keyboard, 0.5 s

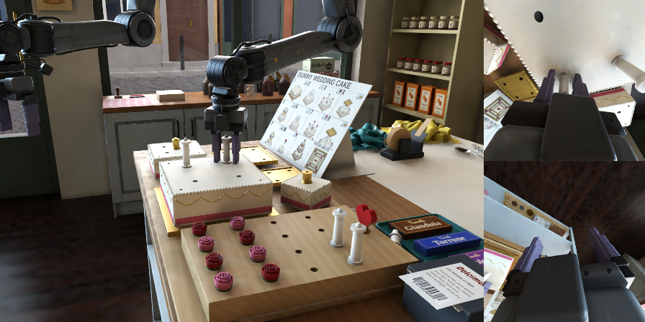R -535 236 950, 0 100 0, -88 0 47, 94. L -38 311 952, 0 100 0, -98 0 20, 37. Base. Camera 1182, 0 32 95, 100 0 0

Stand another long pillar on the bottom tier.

L> r53 s1 z4
